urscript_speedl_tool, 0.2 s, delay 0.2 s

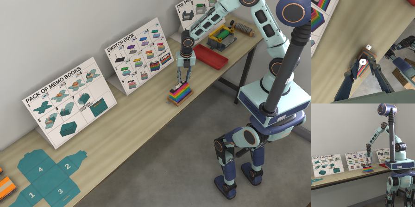R 150 1192 1213, -1 100 0, 99 1 11, 34. Base. Camera 1292, -1 76 65, 100 1 0

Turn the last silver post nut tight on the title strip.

speedl(in_tool([0.002, -0.002, -0.003, 0.00, 0.00, -1.05]), a=5)
rq_move(194)
set_base([0.000, 0.000, 0.00])
